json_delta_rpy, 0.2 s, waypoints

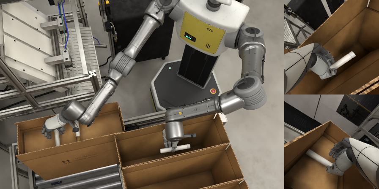R 913 -375 915, 18 -2 -98, 69 -71 14, 37, tips 14 24 134, 25 77 135, 6 77 135, -11 78 131. L 663 159 934, 39 33 -86, 65 57 51, 15, tips 16 -33 134, 25 -64 135, 7 -64 135, -11 -63 132. Camera 1050 198 2368, -35 -20 -91, -52 85 1

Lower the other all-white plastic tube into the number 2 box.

{"right": {"position": {"x": 1.3, "y": 1.1, "z": -17.5}, "rotation": {"roll": 0.1, "pitch": -0.1, "yaw": 0.0}, "grip": 0.23, "thumb": {"thumb_x": 1.2, "thumb_y": 5.1, "thumb_z": 0.0}, "index": {"index_x": 0.0, "index_y": -8.2, "index_z": 0.0}, "middle": {"middle_x": 0.0, "middle_y": -8.2, "middle_z": 0.0}, "ring": {"ring_x": 0.0, "ring_y": -8.2, "ring_z": 0.0}}, "left": {"position": {"x": -5.8, "y": 18.0, "z": -93.5}, "rotation": {"roll": -0.3, "pitch": 0.9, "yaw": 2.4}, "grip": 0.01, "thumb": {"thumb_x": 0.0, "thumb_y": -14.0, "thumb_z": -3.6}, "index": {"index_x": -1.1, "index_y": 7.7, "index_z": -2.9}, "middle": {"middle_x": -0.2, "middle_y": 4.6, "middle_z": -1.9}, "ring": {"ring_x": 0.2, "ring_y": 1.0, "ring_z": -0.5}}}
